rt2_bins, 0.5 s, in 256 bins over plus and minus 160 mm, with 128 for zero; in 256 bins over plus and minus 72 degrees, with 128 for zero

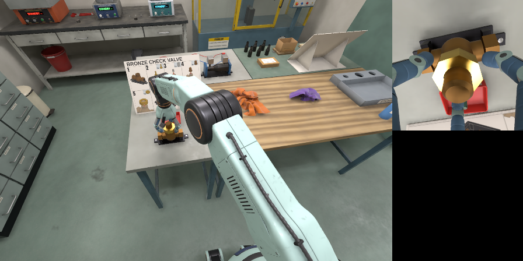R 600 278 899, -1 0 -100, 62 79 -1, 67, tips 0 -41 147, 36 21 147, -36 21 146. Camera 47 202 1534, 63 -7 -77, -11 -99 0

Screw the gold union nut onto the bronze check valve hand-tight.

0 129 128 128 128 128 229 134 128 128 128 128 128 128 128 128 128
